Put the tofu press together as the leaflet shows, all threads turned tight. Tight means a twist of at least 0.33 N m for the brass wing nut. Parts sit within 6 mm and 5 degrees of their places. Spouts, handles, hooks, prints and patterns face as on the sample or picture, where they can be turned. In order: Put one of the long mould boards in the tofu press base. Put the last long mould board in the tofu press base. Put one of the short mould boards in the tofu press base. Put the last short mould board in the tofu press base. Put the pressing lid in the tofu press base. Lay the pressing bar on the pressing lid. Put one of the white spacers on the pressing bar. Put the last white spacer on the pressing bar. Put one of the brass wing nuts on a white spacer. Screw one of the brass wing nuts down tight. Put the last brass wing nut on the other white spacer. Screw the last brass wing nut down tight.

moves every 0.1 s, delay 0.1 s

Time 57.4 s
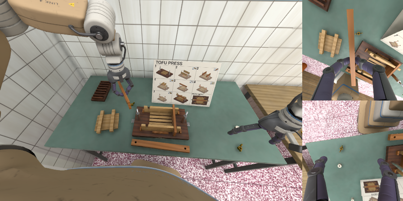C552 R600604287500600500403500524126t500426646i500574647e629511248 L469597338499600501591501542005t500511645i500489646e423509316 E514552

L537498477499520500500
L537499477500520499500
L537503477500520499500
L532514480500517500500
L525524484499514500500
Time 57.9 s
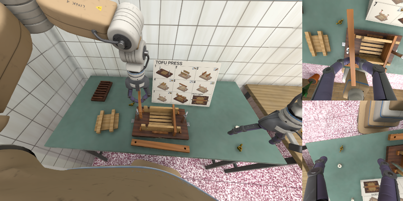C552 R600604287500600500403500524126t500426646i500574647e628511248 L488598327499600501600501507005t500511645i500489646e440508316 E514552

L514528490500509500500
L504524496
L499514498
L499504499500500499500
hold
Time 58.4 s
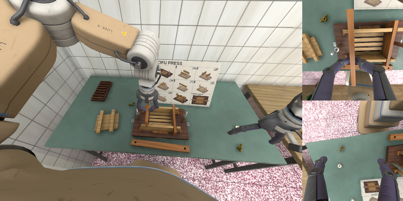C552 R599604287500600500403500524126t500426646i500574647e628511248 L496610322498600501600502494005t500511645i500489646e449515317 E514552

hold
hold
hold
L497499500
hold
L497499500
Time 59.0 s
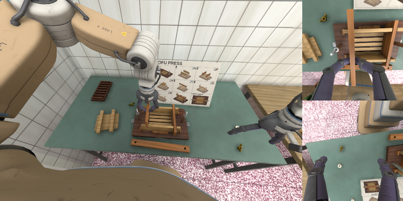C552 R599604287500600500403500524126t500426646i500574647e628511248 L496610323498600501600502494005t500511645i500489646e448515317 E514552

hold
hold
hold
L498498497
L497499495
L497501496501500500500
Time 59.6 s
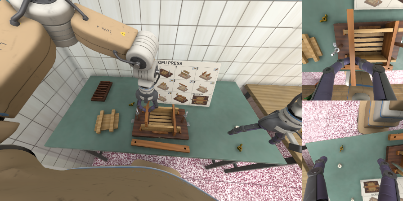C552 R599604287500600500403500524126t500426646i500574647e628511248 L495610323498600501600502494005t500511645i500489646e448515318 E514552

L498505498
L499512499
L499519499
L498522499
L498523499
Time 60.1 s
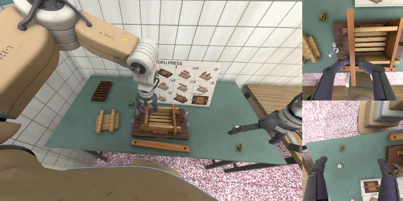C552 R599604287500600500403500524126t500426646i500574647e628511248 L495615322498600501600502494005t500511645i500489646e449518318 E514552

L499523499
L499522499
L499521499
L498521499
L499515499
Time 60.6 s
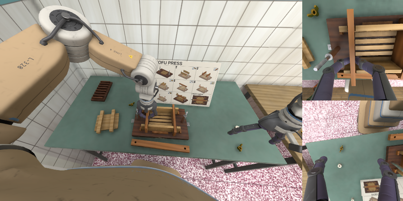C552 R599604287500600500403500524126t500426646i500574647e628511248 L495627322498600501600502494005t500511645i500489646e451527320 E514552

L499509499
hold
hold
hold
Lt500484492i500525487
Lt500494498i500509497
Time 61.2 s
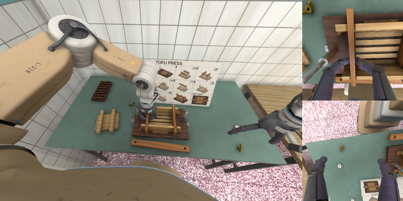C552 R599605287500600500403500524126t500426646i500574647e628511249 L495631322498600502600502494005t500511645i500489646e452530320 E514552

Lt500501500i500499500
Lt500503500i500497500
Lt500505500i500496500
Lt500508500i500492500
Lt500507501
Lt500504501
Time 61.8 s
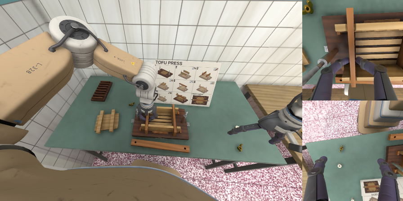C552 R599604287500600500403500524126t500426646i500574647e628511248 L495632322498600501600502494015t500517645i500484646e451531320 E514552

L498498499
L498493499
L496486499
L484472500500499500500
L471460501500497500500t500507500i500494500
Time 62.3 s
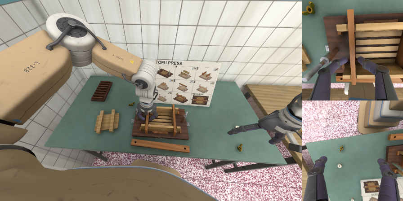C552 R599604287500600500403500524126t500426646i500574647e628511248 L494630322498600502600502494025t500521646i500479646e451529320 E514552

L460455502499496500500t500519500i500482500
L455457502499496500500t500530500i500471501
L454459502499496500500t500534500i500464500
L454461502499496500500t500525500
L450465502499496500500t500514499
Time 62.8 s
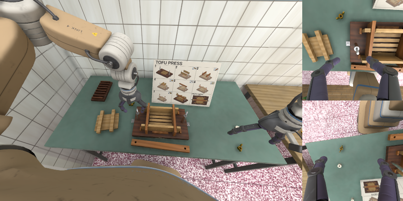C552 R599604287500600500403500524126t500426646i500574647e628511248 L476609323499600501600501500078t500549647i500454648e429514319 E514552

L446475502499495500500
L444496502499495500500e451500484
L445516502499495501500
L449531501499496501500
L455537501500496500500
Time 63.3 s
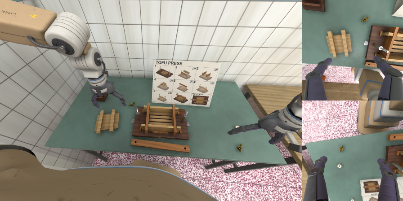C552 R600604287500600500403500524126t500426646i500574647e629511249 L450603324500600500600500508108t500563646i500438647e402511311 E514552

L462542500500497500500
L470546500500497501500e483536498
L483548499e493539503
L494544499e499537505
L499534499e503527505
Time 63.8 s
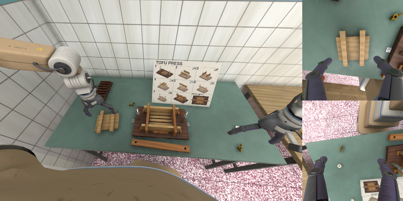C552 R600604287500600500403500524126t500426646i500574647e629511248 L433625325500600499599500513108t500563646i500438647e390528308 E514552

L500521499e504514504
L501509498
hold
hold
hold
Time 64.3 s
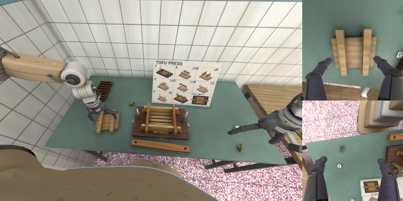C552 R600605287500600500403500524126t500426646i500574647e629511248 L432636325500600499599501513108t500563646i500438647e391536310 E514552

hold
hold
hold
L501499499
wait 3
L502503500501501499500
L503507500
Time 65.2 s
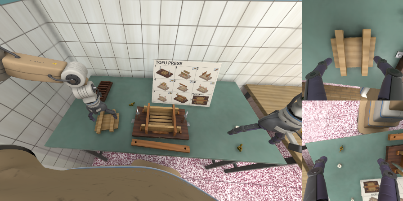C552 R600605287500600500403500524126t500426646i500574647e629511248 L433636325500600499599500513108t500563646i500438647e391536310 E514552

L502512500
L500513499501500500500
L500509499
hold
hold
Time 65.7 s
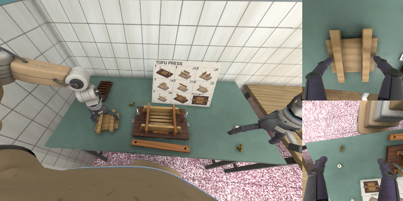C552 R600605287500600500403500524126t500426646i500574647e629511248 L434641325500600501599500512108t500563646i500438647e392539310 E514552

Lt500493500i500505500
hold
Li500505500
Li500505500
Li500505500
Lt500499500i500505500
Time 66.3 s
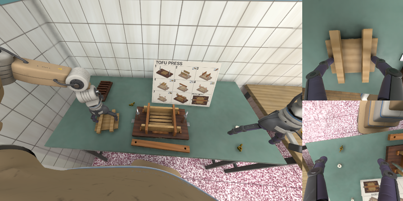C552 R600605287500600500403500524126t500426646i500574647e629511248 L434642325501600501599499512096t500556646i500444646e392539310 E514552

Lt500498500i500505500
Lt500497500i500506500
Lt500496500i500501500
Lt500496500i500499500
Li500507501
Lt500489500i500521499
Lt500482500i500534496
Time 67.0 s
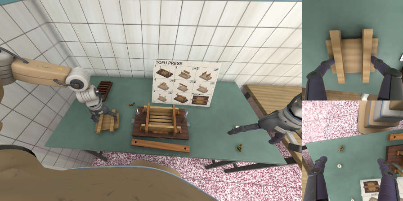C552 R600605287500600500403500524126t500426646i500574647e629511248 L434642325501600501599499512088t500552646i500448646e392539310 E514552

Lt500479499i500534495
Lt500477499i500534495
Lt500476499
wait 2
L500493499
L500485499
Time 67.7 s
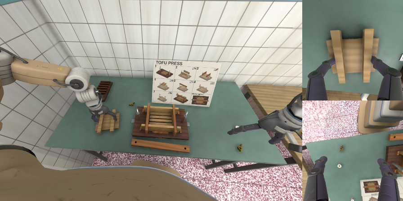C552 R600605287500600500403500524126t500426646i500574647e629511248 L434642325501600501599499512084t500552646i500452647e392539310 E514552

L500470499
L501458499
L505451499
L511449499
L523451499499502500500e516471506
